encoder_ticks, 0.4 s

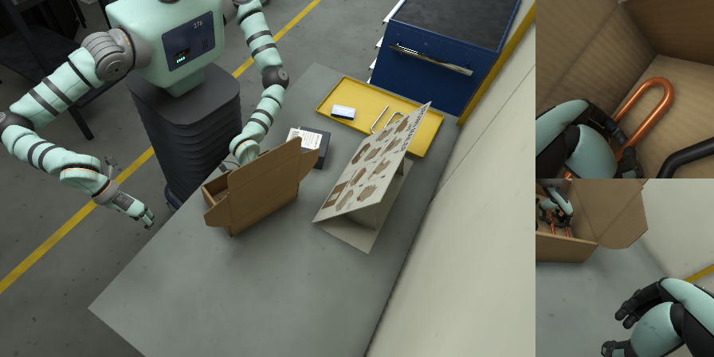R joints -12 74 18 115 99 -71 15, 386 -437 982, -1 0 -100, 94 34 -1, 25, tips 12 20 105, 18 58 105, 3 59 105. L joints 61 1 -65 64 47 -79 80, 487 -129 821, -8 3 -100, -95 32 8, 0, tips 16 -32 90, 15 -49 90, 5 -38 52. Torso joints 290. Base. Camera 918 -514 1773, -40 42 -81, 71 70 1
1910,2891,2247,3359,3177,1241,2222,25,12,20,105,18,58,105,3,59,105,2743,2057,1308,2774,2579,1148,2958,0,16,-32,90,15,-49,90,5,-38,52,290,0,0,2048

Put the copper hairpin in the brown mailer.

1910,2891,2247,3359,3177,1241,2222,26,12,20,105,18,58,105,3,59,105,2743,2057,1308,2774,2580,1148,2958,3,16,-29,91,15,-51,91,5,-38,53,290,0,0,2048
